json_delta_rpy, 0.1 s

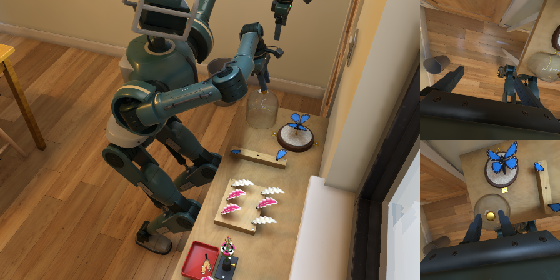R 371 150 176, 32 1 -95, 2 -100 0, 36. L 357 421 248, 0 0 -100, 0 -100 0, 110. Base. Camera 570 -1022 1084, -23 66 -72, 94 34 0

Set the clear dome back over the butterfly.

{"right": {"position": {"x": 0.0, "y": 0.0, "z": -3.9}, "rotation": {"roll": -0.1, "pitch": 0.2, "yaw": 0.0}}}
